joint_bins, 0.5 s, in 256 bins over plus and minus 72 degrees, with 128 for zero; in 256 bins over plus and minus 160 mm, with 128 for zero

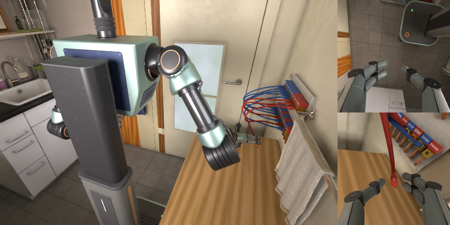R joints -29 36 99 -42 -55 151, 381 -592 899, 54 -74 -40, -47 -66 59, 36, tips 0 -27 146, 12 26 147, -12 26 147. L joints -25 6 120 6 -95 9, 278 257 836, 0 0 -100, -99 -10 0, 29, tips 0 24 146, 12 -23 147, -12 -23 146. Torso joints 825. Base. Camera -465 -422 1523, 80 31 -51, 35 -94 -2

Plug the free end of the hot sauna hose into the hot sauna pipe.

130 128 125 128 129 127 61 128 132 128 128 123 128 128 124 128 128 128 128 128 128 128 59 128 128 128 128 128 128 128 128 128 128 128 128 128
